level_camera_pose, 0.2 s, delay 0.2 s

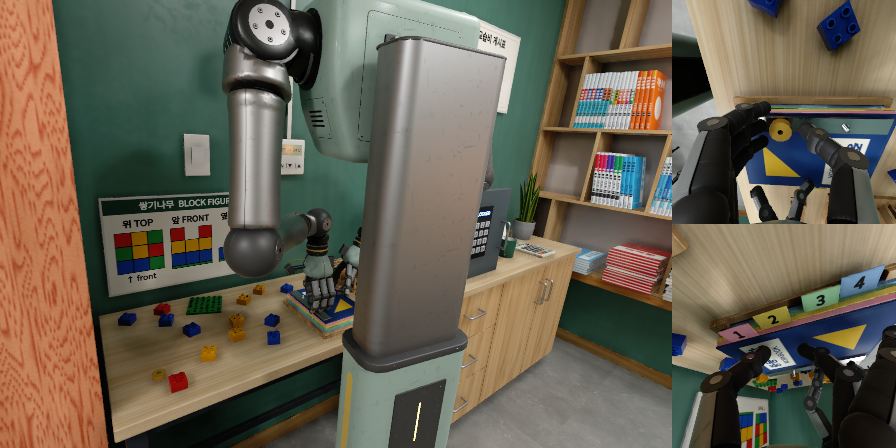R 34 476 999, -46 85 -25, 39 -6 -92, 30, tips 0 -24 145, 23 103 129, 0 24 147, -23 103 129. L -26 469 879, 3 100 -5, -52 6 85, 37, tips 0 27 145, 23 -24 146, 0 -28 147, -23 -26 147. Base. Camera 534, 2 26 97, 100 -7 0
R509619500454585475539494408030t500500500i500500500m500500500r500500500 L493617470503600495448506585037t500500500i500500500m500500500r500500500 B500500500

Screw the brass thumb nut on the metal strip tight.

R509620499455586474539493408032t500498501 L495617469505600499400505506035t500500499i500499500m500502500
